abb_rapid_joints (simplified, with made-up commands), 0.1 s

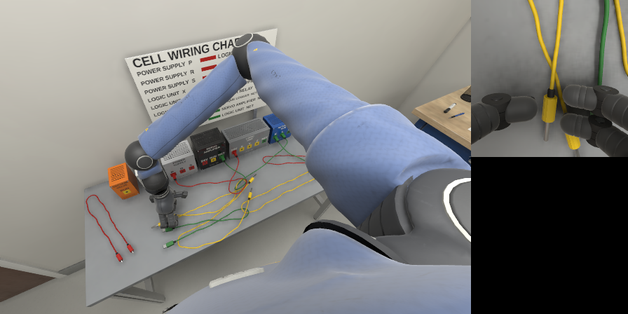R joints 85 13 -117 112 -64 -13 26, 537 55 19, -4 2 -100, -94 34 4, 22, tips 0 -23 159, 15 22 160, -15 22 160. Torso joints 839. Base. Head -26 52. Camera 126 -37 827, 56 -27 -79, -44 -90 0
MoveAbsJ [84.8,13.3,-116.9,112.1,-64.1,-13.3,26.2], v10, fine, tool0;
g_MoveTo 21.8;
Set_thumb [0.0,-22.7,158.7];
Set_index [15.2,21.5,160.2];
Set_middle [-15.2,21.7,160.3];
Set_torso [838.6];
Set_base [0.0,0.0,0.0];
Set_head [-25.8,51.5];

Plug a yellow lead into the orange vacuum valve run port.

MoveAbsJ [84.0,13.2,-117.3,111.6,-63.7,-14.1,25.8], v60, fine, tool0;
g_MoveTo 21.6;
Set_thumb [0.0,-22.8,158.6];
Set_index [15.2,21.2,160.1];
Set_middle [-15.2,21.3,160.6];
Set_base [0.1,0.0,0.0];
Set_head [-25.9,51.5];
